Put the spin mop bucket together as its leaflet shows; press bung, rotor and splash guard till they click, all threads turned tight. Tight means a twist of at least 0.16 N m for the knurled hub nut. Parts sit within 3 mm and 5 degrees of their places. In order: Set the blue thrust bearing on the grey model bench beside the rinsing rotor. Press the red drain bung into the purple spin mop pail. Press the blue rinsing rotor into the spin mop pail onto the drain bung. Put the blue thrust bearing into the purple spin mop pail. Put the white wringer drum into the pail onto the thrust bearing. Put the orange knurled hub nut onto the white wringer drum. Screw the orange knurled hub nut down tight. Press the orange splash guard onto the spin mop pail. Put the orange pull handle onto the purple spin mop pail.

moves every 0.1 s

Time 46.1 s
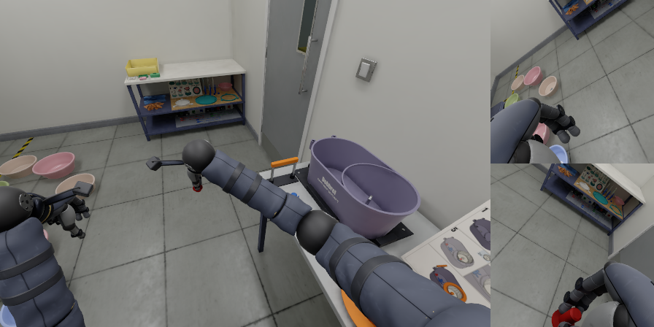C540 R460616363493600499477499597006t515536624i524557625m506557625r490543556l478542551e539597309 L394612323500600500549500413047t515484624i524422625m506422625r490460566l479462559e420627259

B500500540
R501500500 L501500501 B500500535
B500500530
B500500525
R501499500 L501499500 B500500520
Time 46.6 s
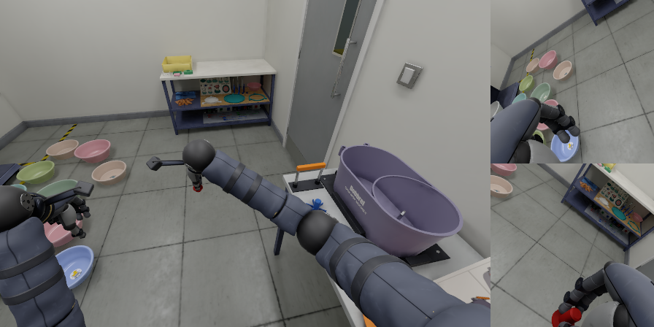C540 R461616363493600499477499597006t515536624i524557625m506557625r490543556l478542551e539597309 L394612324500600500549500413047t515484624i524422625m506422625r490460566l479462559e420627259

B500500514
R502500501500501501500 L501500500 B500500509
R502500501
R501500500 B503500501
B510500500
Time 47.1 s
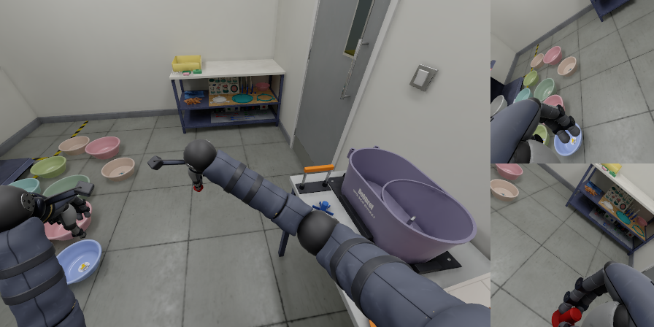C540 R461615363492600499478499597006t515536624i524557625m506557625r490543556l478542551e539597309 L394611324500600500549500413047t515484624i524422625m506422625r490460566l479462559e420627259

L500500501 B518500500
B526500499
B533500499
B540500500
B546500500
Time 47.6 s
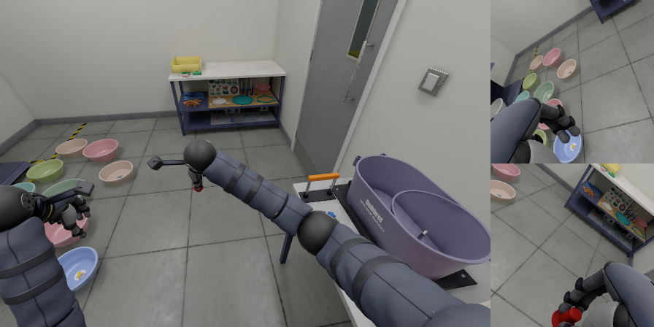C540 R461615363492600499478499597006t515536624i524557625m506557625r490543556l478542551e539597309 L394611324500600500549500413047t515484624i524422625m506422625r490460566l479462559e420627259

B552500500
B557500500
Rt501512496 B562500500
B565500500
B568500501
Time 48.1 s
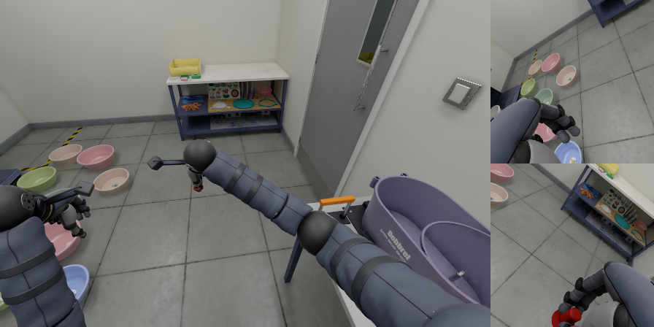C540 R461615363492600499477499597006t515536624i524557625m506557625r490543556l478542551e539597309 L394611324500600500549500413047t515484624i524422625m506422625r490460566l479462559e420627259

B570500501
B571500500
B572500500
B571500500
B570500500
